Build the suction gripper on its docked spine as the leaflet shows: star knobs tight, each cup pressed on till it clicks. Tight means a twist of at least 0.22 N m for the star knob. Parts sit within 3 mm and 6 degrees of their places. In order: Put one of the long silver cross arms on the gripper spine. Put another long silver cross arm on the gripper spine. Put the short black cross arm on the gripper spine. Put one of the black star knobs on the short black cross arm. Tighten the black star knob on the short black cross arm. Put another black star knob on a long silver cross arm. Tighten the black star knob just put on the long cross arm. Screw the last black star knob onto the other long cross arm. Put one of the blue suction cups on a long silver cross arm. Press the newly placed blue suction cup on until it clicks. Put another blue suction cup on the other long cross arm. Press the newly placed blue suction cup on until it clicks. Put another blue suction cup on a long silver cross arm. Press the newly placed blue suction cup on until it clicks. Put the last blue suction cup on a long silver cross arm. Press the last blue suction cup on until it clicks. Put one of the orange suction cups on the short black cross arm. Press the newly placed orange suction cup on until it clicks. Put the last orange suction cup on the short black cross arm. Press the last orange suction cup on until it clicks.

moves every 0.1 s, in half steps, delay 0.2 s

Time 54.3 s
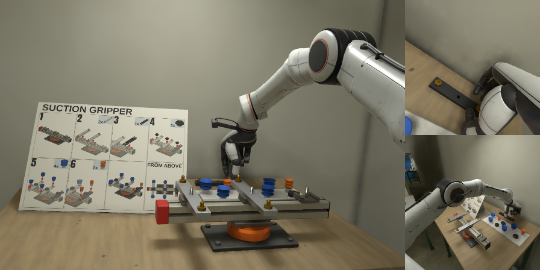C509 R530586548500600500483500598024t524535654i524598657m509562605r486557594l469555584e564488421

R500520498
hold
hold
R501502496i500501500
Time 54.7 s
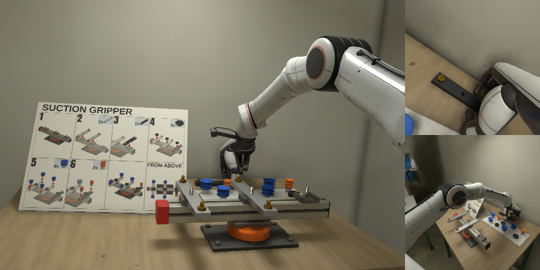C509 R530591548500600500483500598023t524535654i524597656m509562605r486557594l469555584e564490422

Rt500503500i500498500
Rt500506500i500496500
hold
Ri500496501
Ri500496501
Rt500501500i500496501
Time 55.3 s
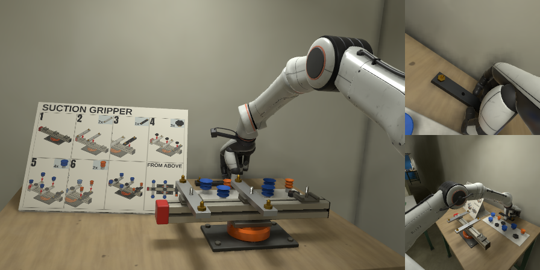C509 R530591548500600501483500599017t524540654i524594656m509562605r486557594l469555584e564490422

Rt500502500i500495500
Rt500503500i500501500
Rt500499500i500499500
Rt501507497i502492497m500500498r500500498l501500498
Rt502515494i503484494m500499495r500500496l501501496
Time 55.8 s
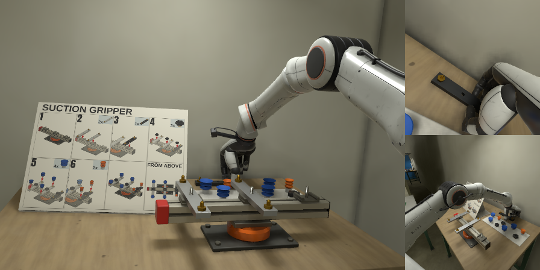C509 R530591548500600500483500599013t524542655i525591656m509562605r486557594l469555584e564490422

Rt503521491i504480490r500500496
Ri503481491m500500495r500500496l501501496
Rt502521491i503480490m500500495r500500496l501501497
Rr500500496l501501497
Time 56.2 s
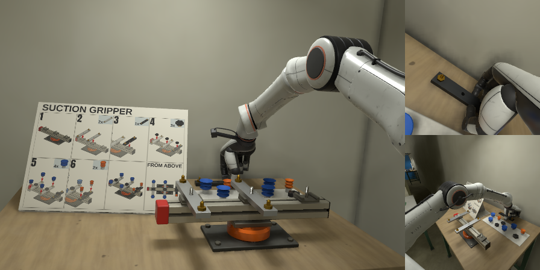C509 R530591548500600500483500599010t525543654i526589655m509561600r486557590l470556581e564490422

Rm500500496r499501496l500501497
Rm500500496r499501496l500501497
R502498498
R502482498499500506500i504480491m500501496r500501496l500501497
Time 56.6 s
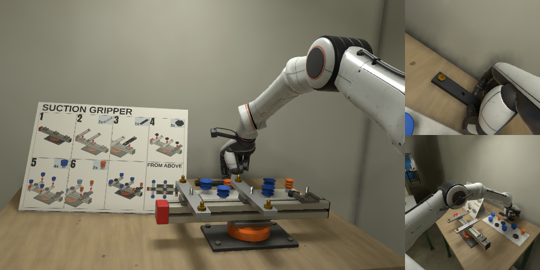C509 R530591548500600500483500598010t524543654i525589656m509561594r486558584l470558576e564490422

R505460497498502510500
R508432491500512510500
R511416478498522508500t502520491m500502498r500502499l500501499
R517418457499530504500
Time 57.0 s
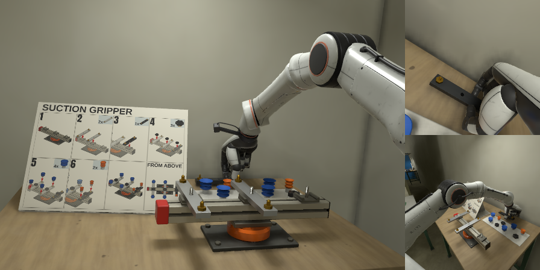C509 R530586548496600499485500599011t524543654i526589656m509562590r486558581l469559573e565488422

R527426438500534500500
R533438423498536498500r499502499
R534448417498536498500
R537458414498536498500
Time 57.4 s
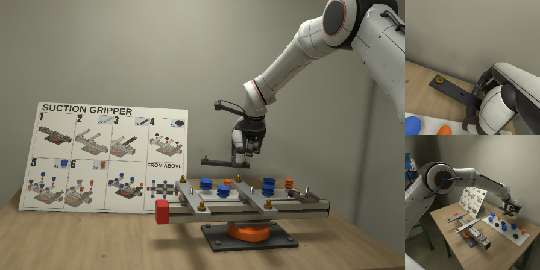C509 R535570538492600502508499600012t524543654i526589656m509564589r486560580l469560572e566472411

R539464412497536497500
R540468410497536497500
R540472408497536497500
R540474408497536497500
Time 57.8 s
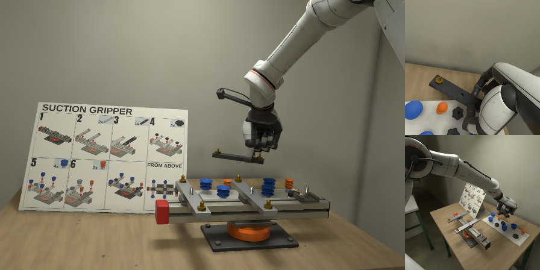C509 R543562519493600504535499594012t524544654i526589656m509564589r486561579l469560572e568456396

R538478410496536499500
R540480408496536499500
R542482407497536497500
R540484408497536497500
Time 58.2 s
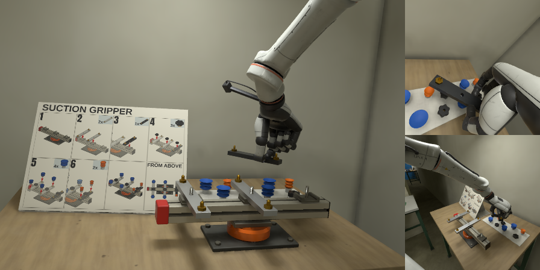C509 R551557499493600506559499581012t524544654i526589656m509564589r486561579l469560572e571447381

R540488406496536499500t504520491
R540490406496536499500
R542490407496536499500
R542494409496536499500
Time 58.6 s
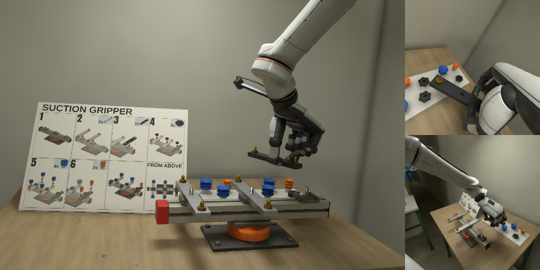C509 R561554476495600507581500559012t525543654i526588656m509564589r486561579l469560572e575440365

R540496408496536499500
R537500412497534497500
R536502418498532498500
R529508439498526500500
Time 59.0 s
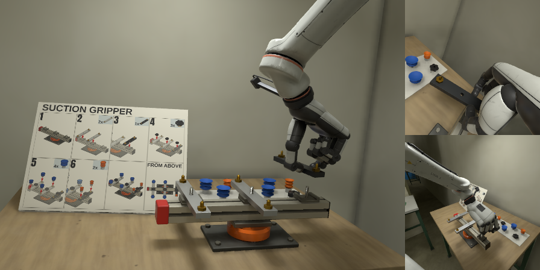C509 R569554459497600508592500539012t525543654i526588656m509564589r486561579l469560572e578438357

R519510461496518499500
R508508481
hold
hold
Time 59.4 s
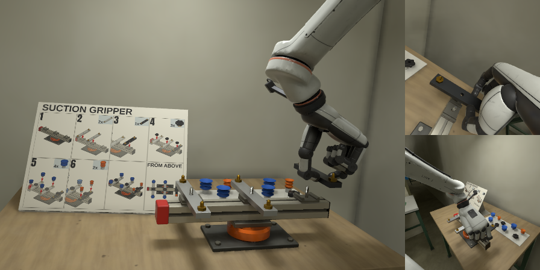C509 R574556447499600507597500523012t525543654i526588656m509564589r485561579l469560572e581437351

hold
hold
hold
R502500500
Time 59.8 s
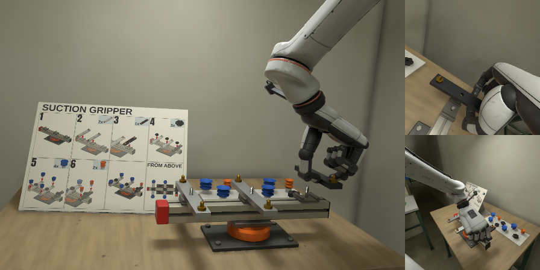C509 R574556447499600506597500523012t525543654i526588656m509564589r486561579l469560572e580437351

hold
R502498500
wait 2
R485500495502500500500
R472502490504500499500
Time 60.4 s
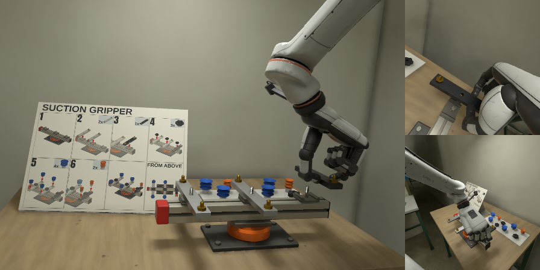C509 R574556447499600506597500523012t525543654i526588656m509564589r485561579l469560572e580437352

R473508490
R485512493
R495510497
hold
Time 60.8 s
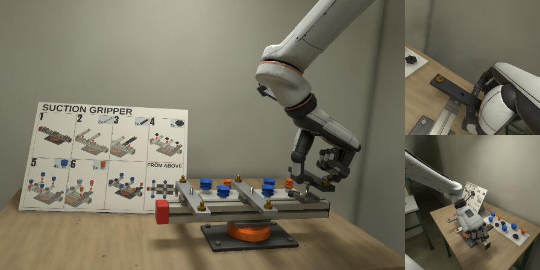C509 R569558446500600508597498523012t525543654i526588656m509564589r485561579l469560572e579437352

hold
hold
R502506498500500502500
R502514498499498504500
R502522500
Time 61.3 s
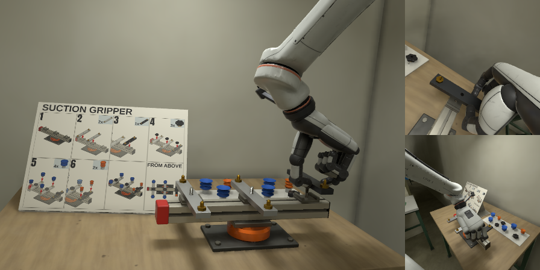C509 R569559446499600508597499523012t525543654i526588656m509564589r485561579l469560572e579437353

R500524500
R500528498
R500526498
R502516498
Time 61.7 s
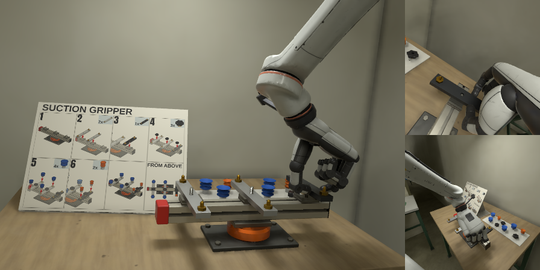C509 R569564446498600507597500523012t525543654i526588656m509564589r485561579l469560572e577438356

R502512500500500500500
Rt503520492i502482491
hold
R500510498
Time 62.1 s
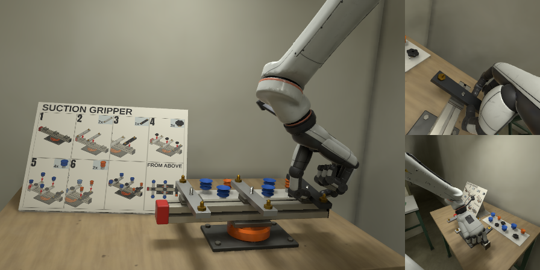C509 R569566446498600508597500523012t525543654i526588656m509564589r485561579l469560572e577438356

R500504498490502498500
R500498500483502494500
R500492502481502492500
R500490500481502492500
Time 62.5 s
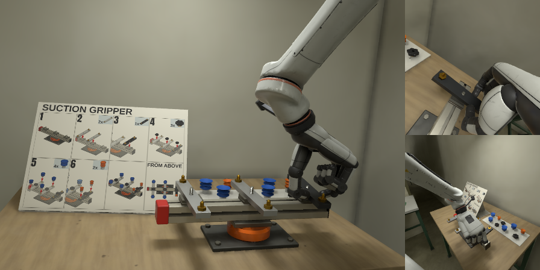C509 R569566445499600504597500523012t526543654i525588655m509564589r485561579l469560572e576439359

R500498500489502496500
R502508500
R502514498
R502514498
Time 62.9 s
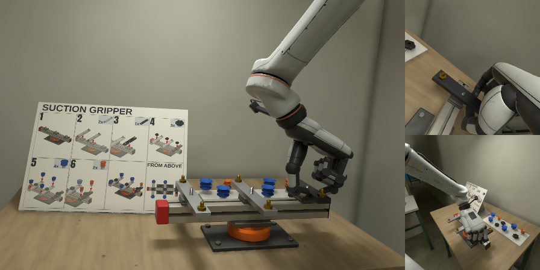C509 R569565445503600494598498522012t526543654i525588656m509564589r485561579l469560572e574440363

hold
R500500500
hold
hold
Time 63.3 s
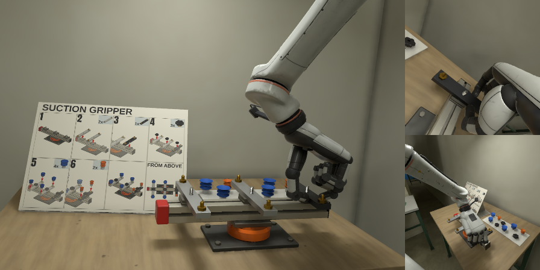C509 R569567445503600494598498522012t526543654i525588656m509564589r485561579l469560572e573440364

R502498498507500504500t501516494i502486494
R502500498513500507500t501505498i501495498
R503498497t500499500i500501500
R502494498t500498500
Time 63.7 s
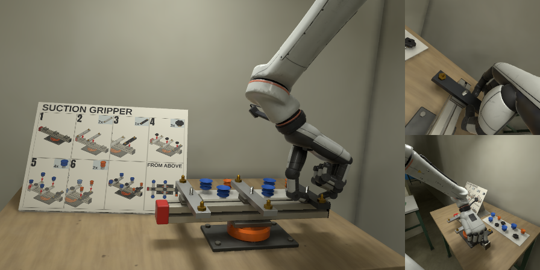C509 R569567445502600497598499522012t526543655i525588656m509564589r485561579l469560572e574439362

R500478498t500498500i500502500
R500460498t500498500i500502500
R500440498t499495500i499506500m500499503r500499502l500499502
R502430500i499507500m500499508r500500505l500500504
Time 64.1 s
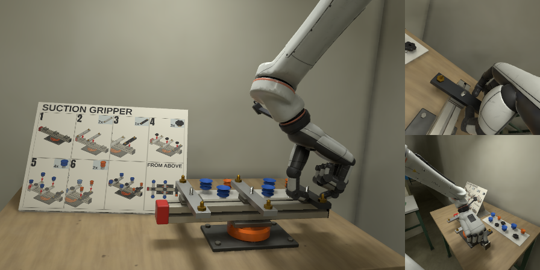C509 R569565445500600500598500522015t526540655i525590656m509564589r485561579l469560572e575439360

R500436500500500500500t498497500m500499508r500499506l500498505
R500452500m500500509r501495506l501497508
R500474500500500500500m500499508r500496506
Rm500499507r500499506l501500503
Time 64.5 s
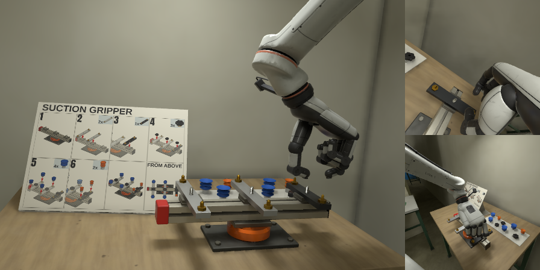C509 R569552445500600500598500522023t525536655i524597656m509563596r486560584l468559576e579437353

Rr500501505l501500502
Rr500500503
Ri500501501r500500502
Rt500496505i498506507
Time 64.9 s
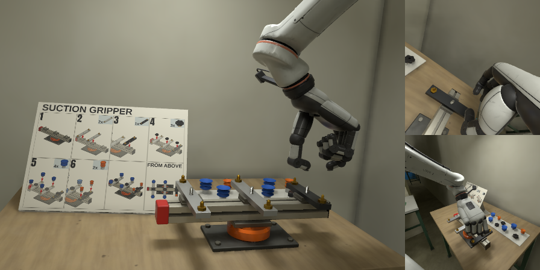C509 R569548445500600500598500522023t524535655i524597656m509562605r486557592l469557583e580437351

Rt500483517i497521519
Rt500467521i498538519l500500501
Rt501457514i500536511l500499501
Rt499469503i501526500
